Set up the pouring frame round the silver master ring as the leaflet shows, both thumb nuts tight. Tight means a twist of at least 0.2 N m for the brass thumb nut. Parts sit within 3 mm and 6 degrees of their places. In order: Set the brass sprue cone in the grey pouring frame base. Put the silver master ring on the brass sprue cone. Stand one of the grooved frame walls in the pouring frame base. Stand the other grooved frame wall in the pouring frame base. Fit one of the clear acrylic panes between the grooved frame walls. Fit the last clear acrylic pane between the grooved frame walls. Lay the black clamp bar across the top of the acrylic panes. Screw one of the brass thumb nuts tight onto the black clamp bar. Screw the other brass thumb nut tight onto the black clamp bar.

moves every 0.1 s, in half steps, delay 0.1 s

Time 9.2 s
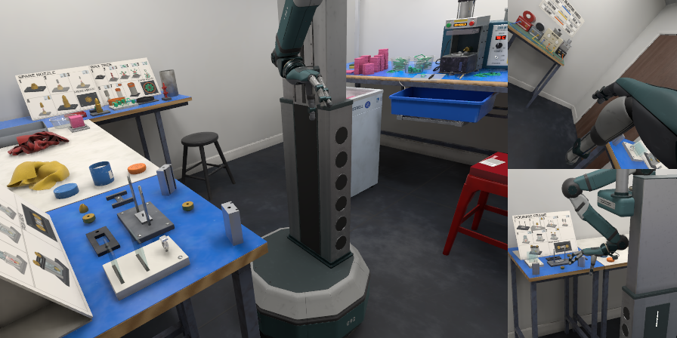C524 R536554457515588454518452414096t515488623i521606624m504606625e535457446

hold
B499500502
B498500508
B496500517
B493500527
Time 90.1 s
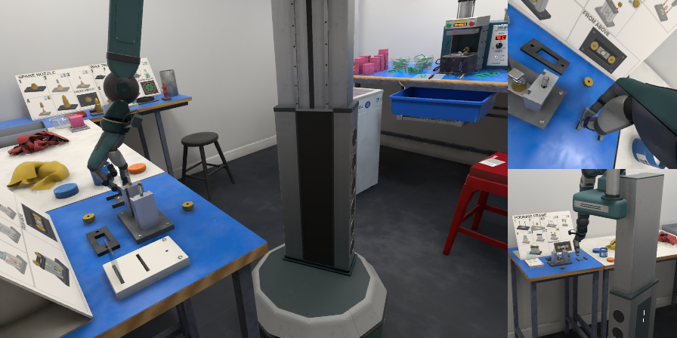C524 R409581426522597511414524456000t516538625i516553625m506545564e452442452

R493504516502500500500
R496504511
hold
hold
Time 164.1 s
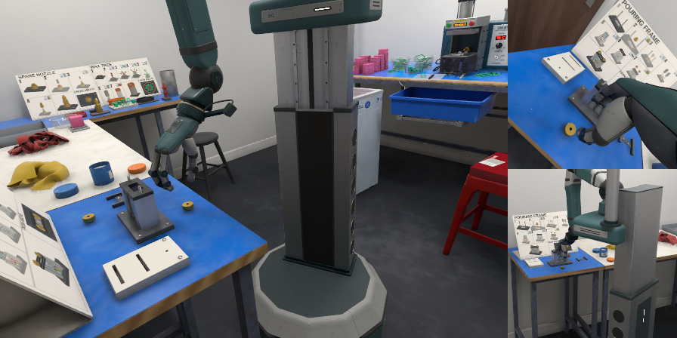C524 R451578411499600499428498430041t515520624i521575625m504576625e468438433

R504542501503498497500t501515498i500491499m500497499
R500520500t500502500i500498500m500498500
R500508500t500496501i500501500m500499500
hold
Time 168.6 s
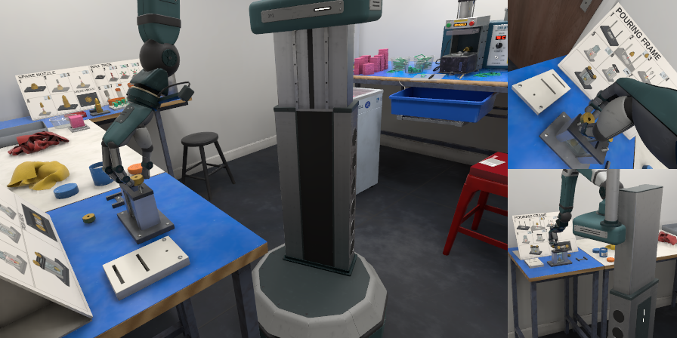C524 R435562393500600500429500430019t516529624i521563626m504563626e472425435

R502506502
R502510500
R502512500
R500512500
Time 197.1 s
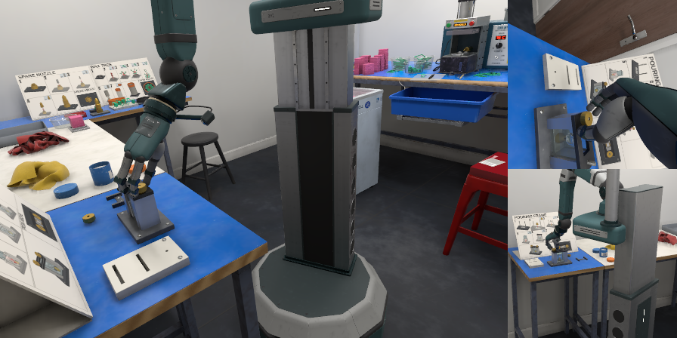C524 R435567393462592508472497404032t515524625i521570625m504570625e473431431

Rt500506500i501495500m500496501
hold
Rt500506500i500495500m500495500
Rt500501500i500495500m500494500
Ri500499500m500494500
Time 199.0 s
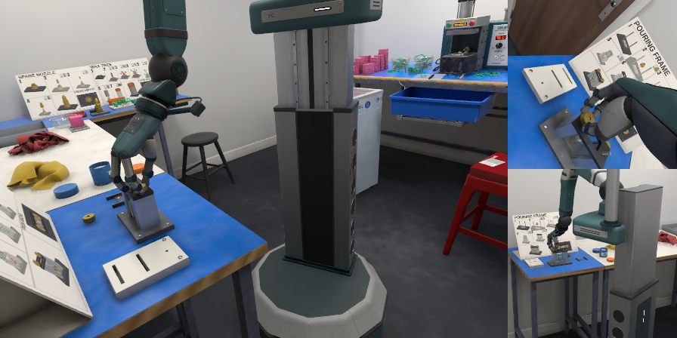C524 R435567393490599504440497420013t510532624i528557624m504563626e471430433

R493500504486530483500t513535484i494482492
R493500506484530485500
R493500508482530485500t516536483i498479491
R495500507482530485500t517536483i499478490m500488495
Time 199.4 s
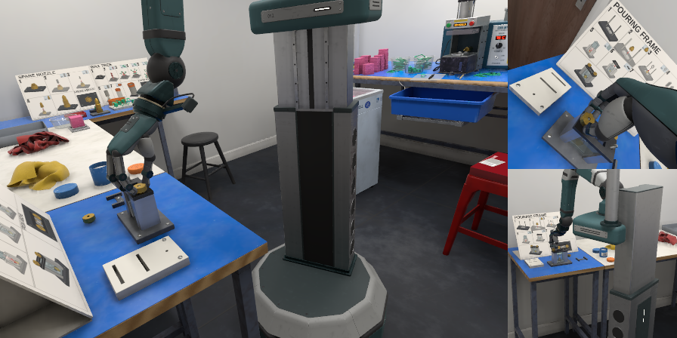C524 R435567393502600492422496437015t507531624i521562625m504561625e470430434

R495500507482530485500
R495500507481530488500
R497502507479530488500t520535483i499477490
R497502507482524492500
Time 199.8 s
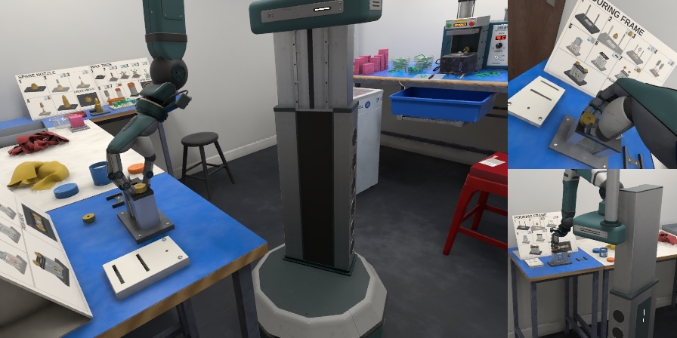C524 R435566394507598480412497452014t505532623i522562625m504561625e469431435

R497500505491514496500t522534484i497477490
Ri494476489
Rt522532484i492475488
hold
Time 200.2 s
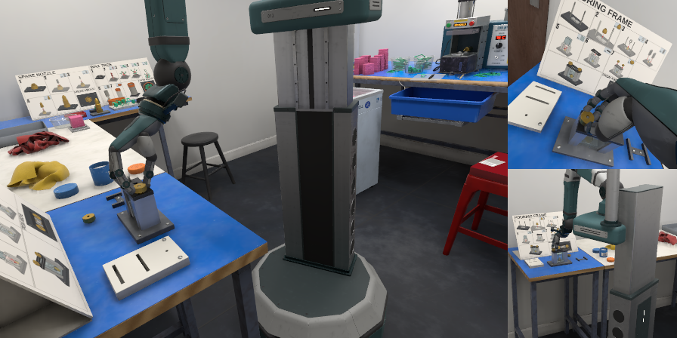C524 R435567395509596474408497460012t507534623i519564626m503559624e468432435

R502500498500500500500
Rt520533484i497472487m501495498
Ri495471486m500498499
hold
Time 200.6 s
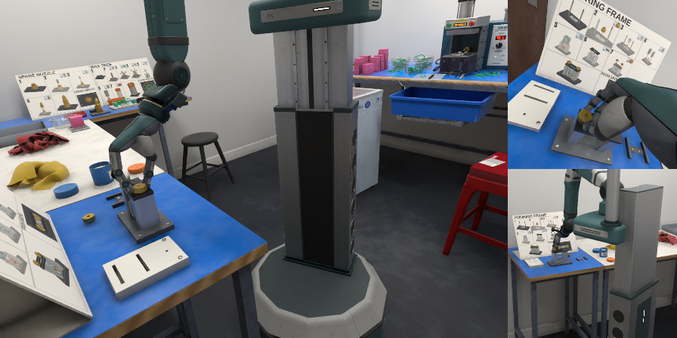C524 R434567395509596474408498460010t511535623i520565626m504555623e468432436

Rt512520492i500481493m500499499
Rt502503499i501497499m500501500
Rt499498500i501502500m500503501
Rt500496500i501503500m500504500
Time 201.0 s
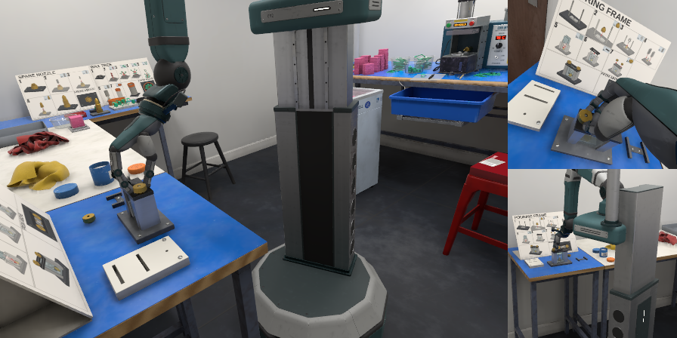C524 R435567395509596474408498460012t510534623i520567626m504555623e468432436

Rt502492501i501506500m500510501
Rt504490501i501506499m500514502
Rt504492501i500502499m500517503
R500500500t503496501i500498500m501509502
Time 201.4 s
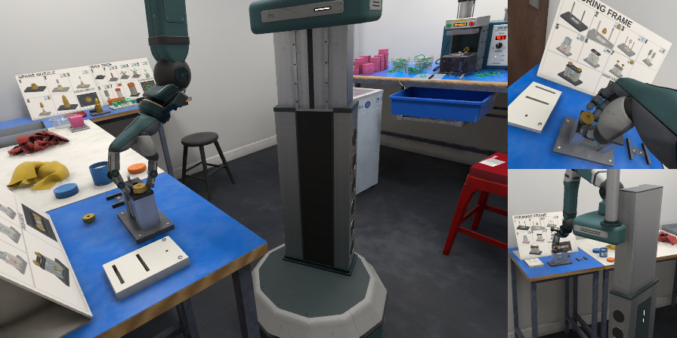C524 R435567394509596473408497460030t513525624i521573626m503567624e468432435

Ri500497500m501502501
R498500500502496502500t501501500
R499500496507490505500m500498500
R501500494516476509500
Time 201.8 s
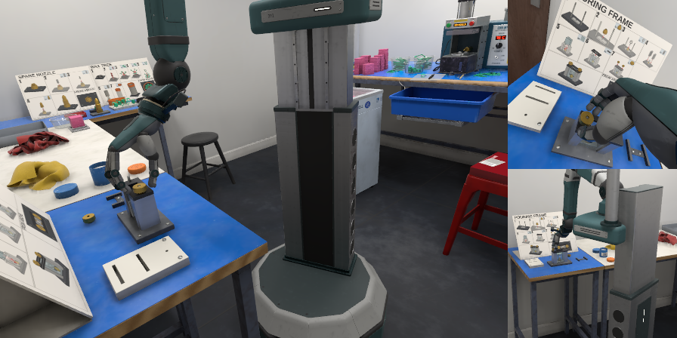C524 R434567394508597476410497457032t515523624i521570625m504571625e468431435

R503498493526460517500
R504498491534444525500
R506498490538434533500
R510500492535430539500
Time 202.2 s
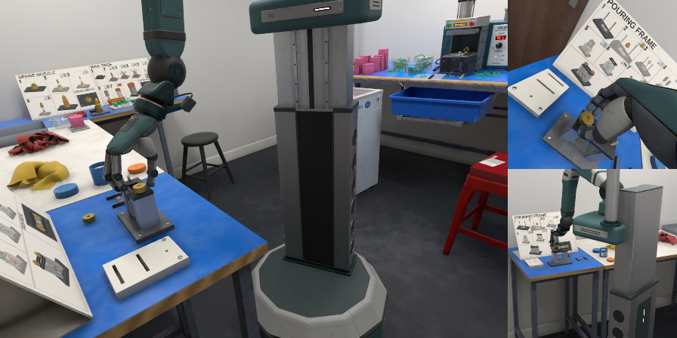C524 R435567394499600496427496432032t515524624i521570625m504570625e470430434

R511500495530432543500
R510502498524440542500
R508502498516456533500
R504502499508476519500
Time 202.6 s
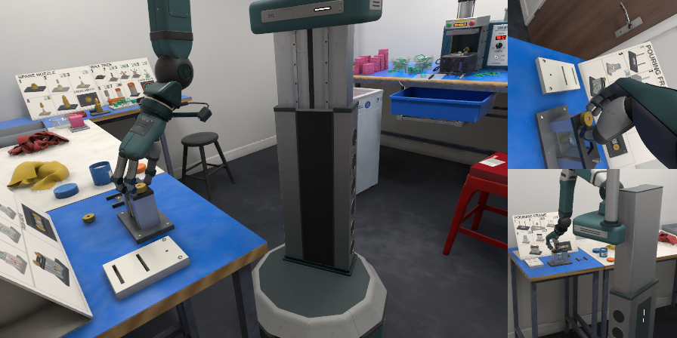C524 R435567393468594509466497406032t515524624i521570625m504570625e472430432

hold
hold
Rt500502500i500496500m500497500
Rt500504500i500495500m500495500
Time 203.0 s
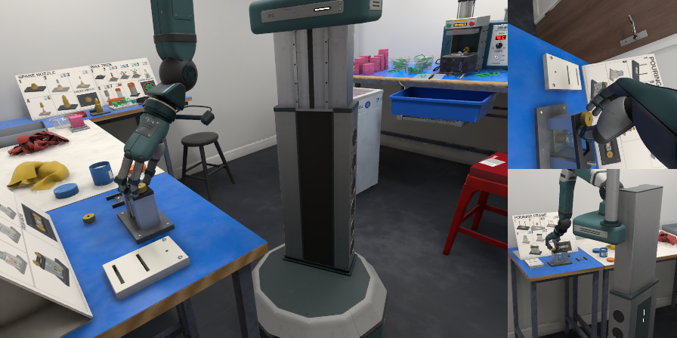C524 R435567393463592509472498404030t515524624i521569625m504569625e473431431

Ri500495500
Rt500504500i500495500m500495500
Rt500503500i500495500m500495500
Rt500499500i500499500m500495500
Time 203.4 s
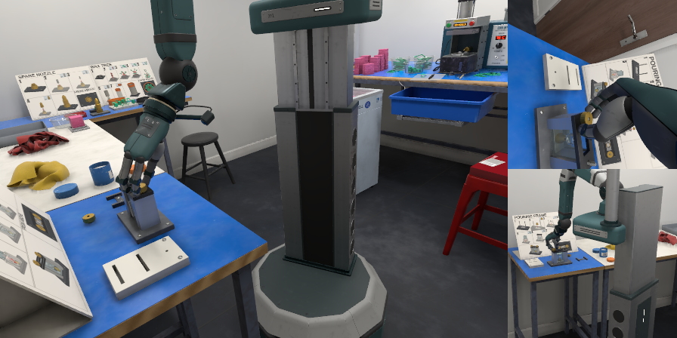C524 R435567393463592509472498404022t515528624i521565626m504564625e473431431

Rm500498500
Rt501511497i499491497m500497498
Rt502523493i499484495m500494497
Rt502526491i499482493m500492496
hold
R498498500496510493500i499482493m501492496
R496498501492522481500t503525491m501492497
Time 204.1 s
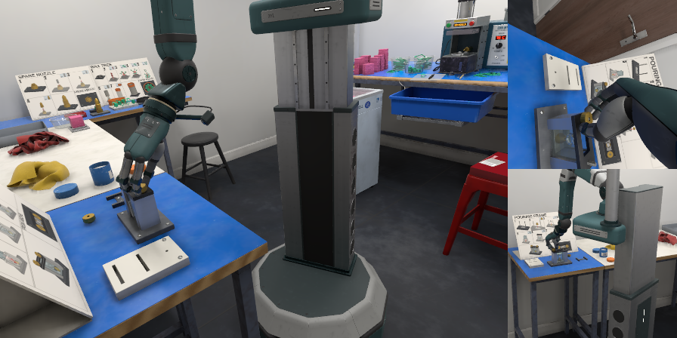C524 R435567393463592509472498404017t515530624i522562625m504561625e473431431

R496498501491528477500t503526490i498482493
R496498501491530477500t504527490i497482493m500491497
R494498501489530478500t505530488i498479492m500490496
R494498501487530480500t507533486i498477491m501488495
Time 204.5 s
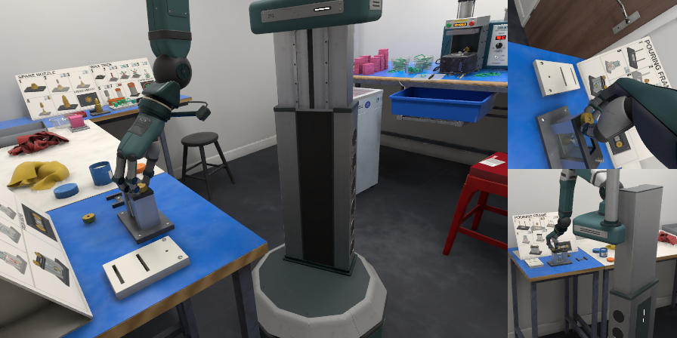C524 R435567393478597508455497411017t512530624i521562625m504562625e472430432

R493498504486530483500m501488495
R493498506486530483500t510534486
R495498507486530483500t512535485i503477490m500489495
R495500507486530483500
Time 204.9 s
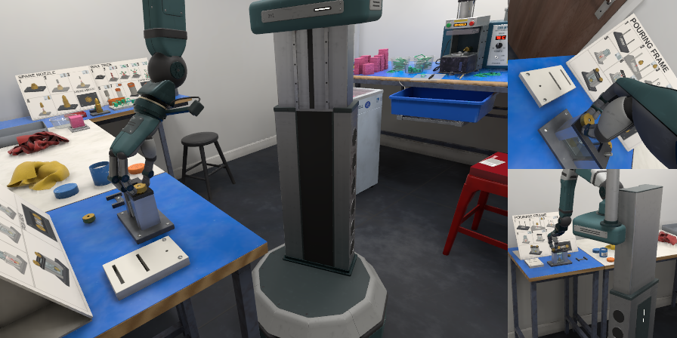C524 R435567393492600502437496423018t509529624i516562625m504561625e471430433

R495500507484532483500
R496500509482532485500
R496500509483530487500t516535485
R496500511483530487500
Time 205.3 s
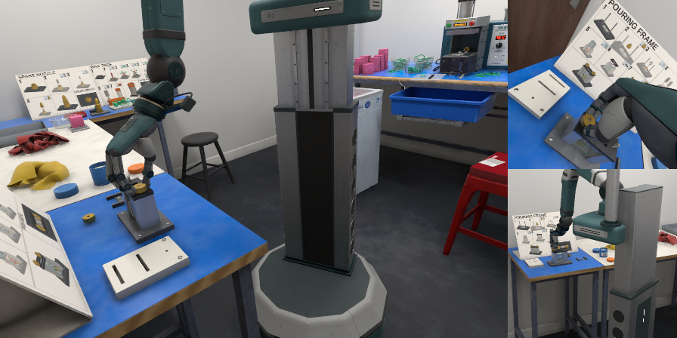C524 R435566393504599489420496440016t505530623i517561625m504561624e470430434

R496502511481530488500t519535485
R498502511479530488500
R501500506484522491500
Rt519533485i503475489m500492496
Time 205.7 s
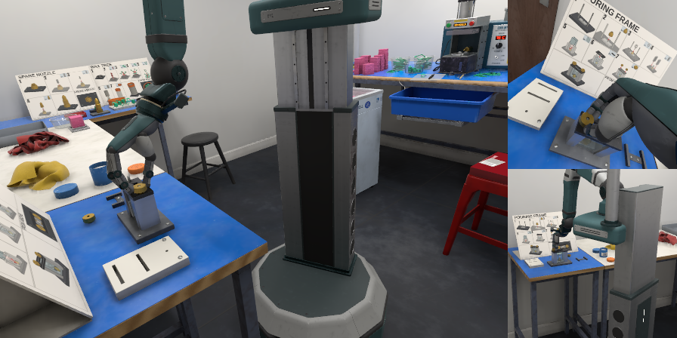C524 R434566394508596475409497458015t506532623i517562625m504560624e469431435

hold
hold
Rt519531486i499474488m501494498
hold
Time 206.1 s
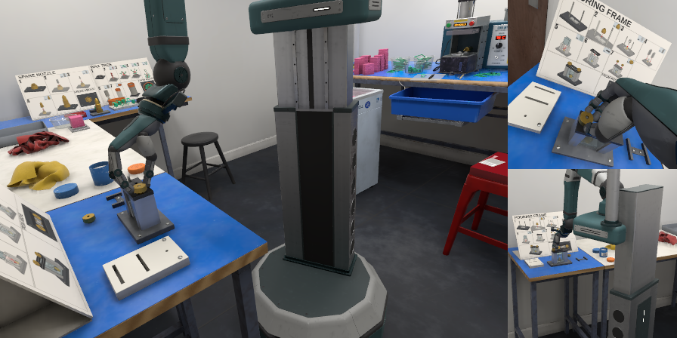C524 R434567395509596473408497461013t508533622i521563626m503558623e468432435

hold
hold
R505498493t518531485i495473487
hold
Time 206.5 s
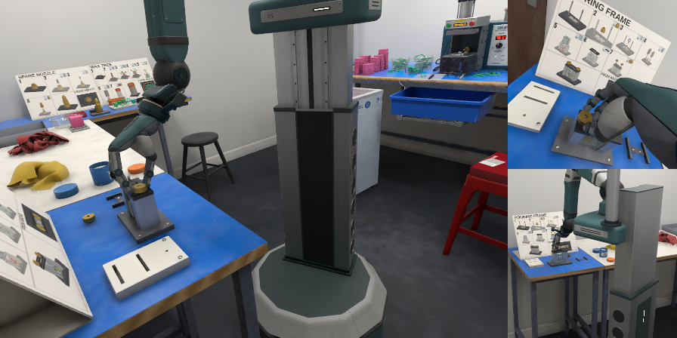C524 R434567395509596473408498461011t510534623i525563626m504557623e468432436

Rt511518494i498484494m500498499
Rt501502500i504495499m500499500
Rt500498500i505500500m500502500
R501500494t501496500i502503500m500504500
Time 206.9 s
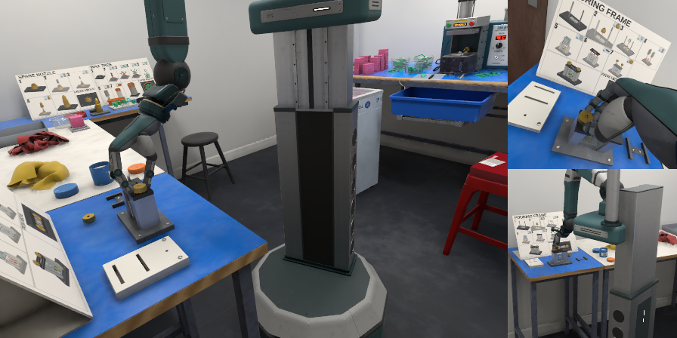C524 R434567395509596473408497461014t509532623i524565626m503558624e468432435

R501500496t503492500i501507499m500509500
Rt506492501i499506500m501511501
R500500500t505494501i497503500m501510501
R500500502500500500500t503498501i497500500m501504501
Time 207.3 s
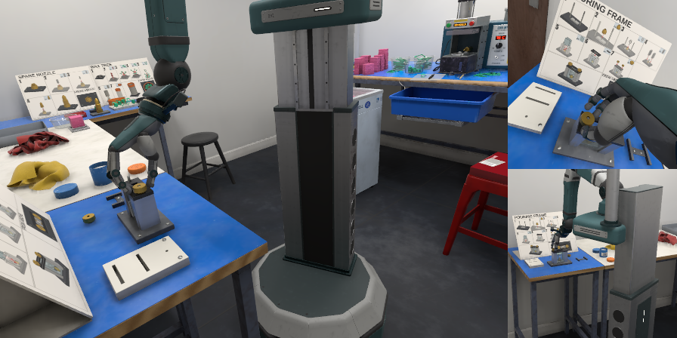C524 R435567394509596473408497460029t511525623i525570625m504567624e468432435

R500500500502498500500m500500501
R500500498502496502500i499499500
R499500496507488505500t501501500
R501500496519474510500
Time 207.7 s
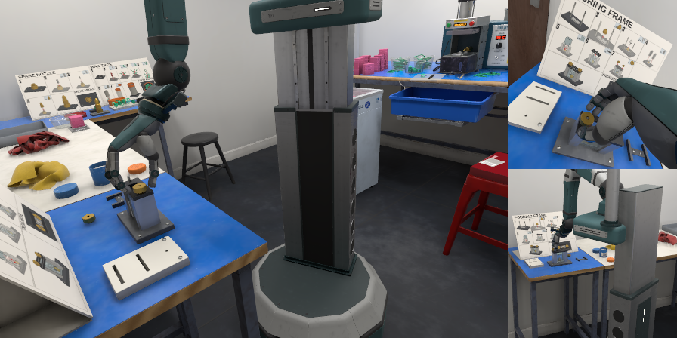C524 R435567394509596474409497459032t514523624i522570626m504570625e468431435

R503498493529458518500
R506498490535444527500
R508498490536434533500
R509500494535430539500
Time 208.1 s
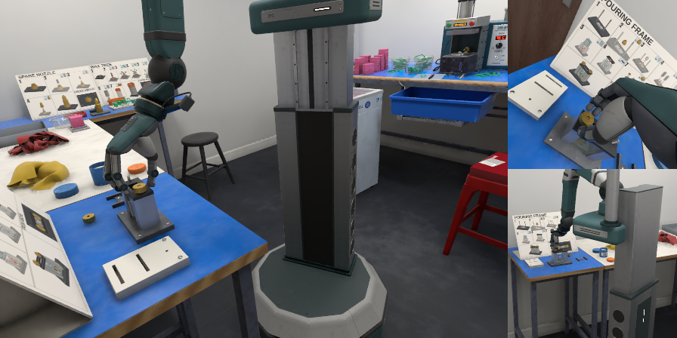C524 R435567394501600493424496435032t515523624i521570626m504570625e470430434

R509502496530432543500
R510502498524440542500
R508502498516458533500
R504500499508480517500
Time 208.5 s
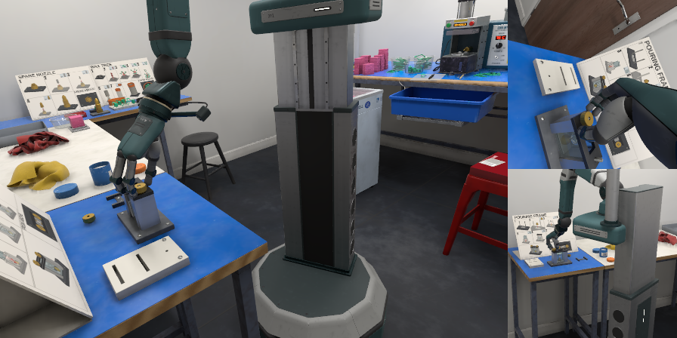C524 R435567393467594509467497406032t515523624i521570626m504570625e473431431

hold
R500500500500500500500
hold
Rt500504501i500494500m500495500
hold
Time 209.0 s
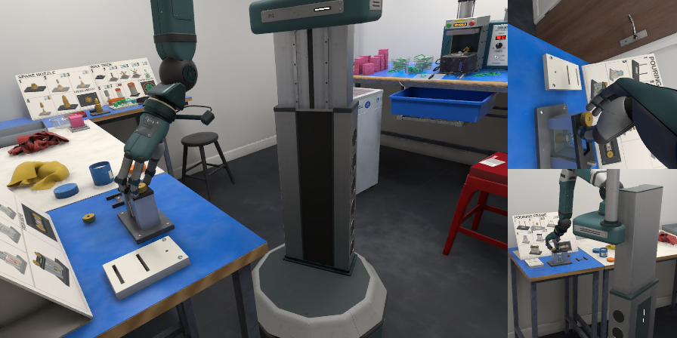C524 R435567393463592509472498404032t515523624i521570626m504570625e473431431

Rt500504500i500494500m500494500
Rt500506500i500493500m500494500
Rt500506500i500498500m500494500
Rt500501499m500497499
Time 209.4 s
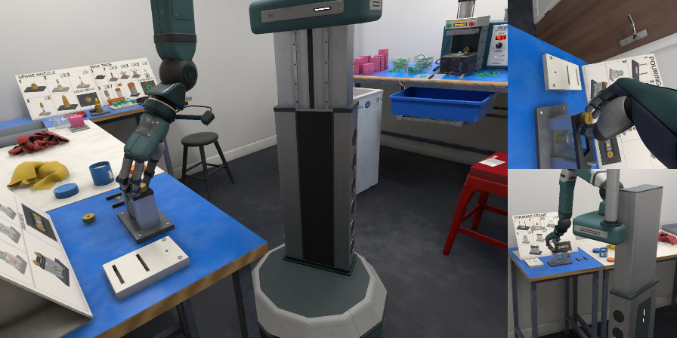C524 R435567393463592509472498404021t515528625i522564626m504563626e473431431

Rt501513496i499489497m500496498
Rt502526491i499480493m500492496
Rt502527490
Rt503527490i498480492m501491496
R498500500499504496500t503529489i497479492m501490496
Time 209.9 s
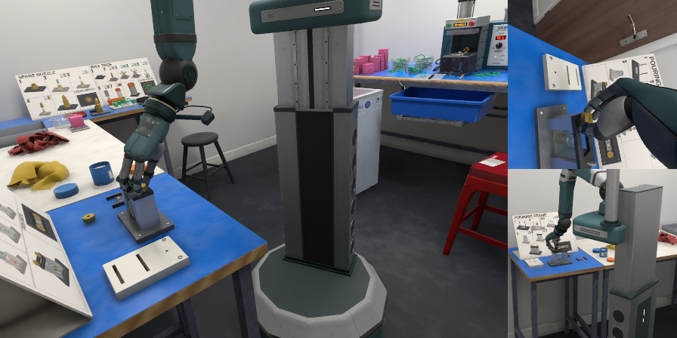C524 R435567393463592509471498404017t515530624i523562626m504561625e473431431

R498498500495516487500t503530488i497478491
R496498501491526479500t503531487
R494498501489530476500t505534485i500475489m501488494
R492498502489530478500t507536484i500474489m501487494
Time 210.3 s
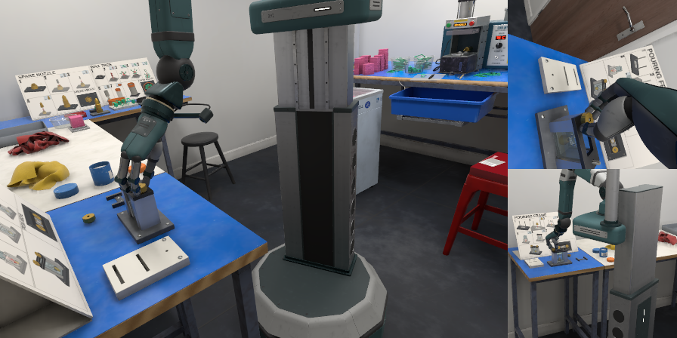C524 R436567393471595509462497407017t513530624i519562626m504562626e472430432

R491498504489530480500
R493498506487530480500m500488495
R495498505486532481500t509537483i495479490
R497498503486530483500t510534485i493482492
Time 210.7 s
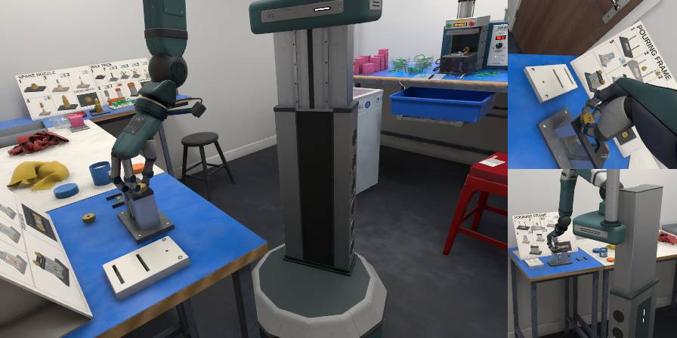C524 R435567393490599504440497420014t511530624i527557625m504561625e471430433

R497498503486530485500t511530488i492484493m501490496
R497498503484530485500t512527490i494484493m501491496
R493498506484530485500t515531487i496481491m501489495
R493500508482530485500t517534485i497478490m502486494
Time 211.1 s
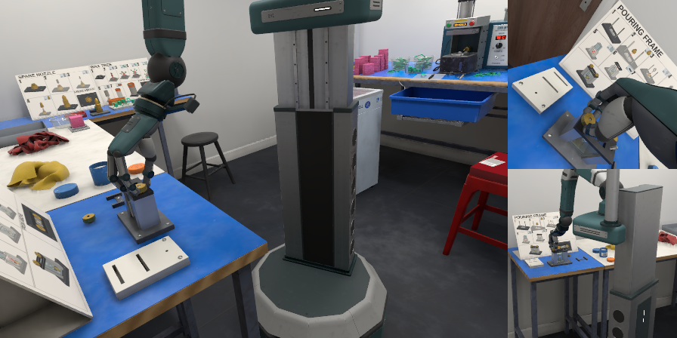C524 R435567393500600495426497432015t507531623i523559626m503562625e471430434

R493500508481530488500t518535484i496478489
R496500509481530488500t519536484
R497500507479530488500i497476489
R499500504481526490500t520535484i494476488
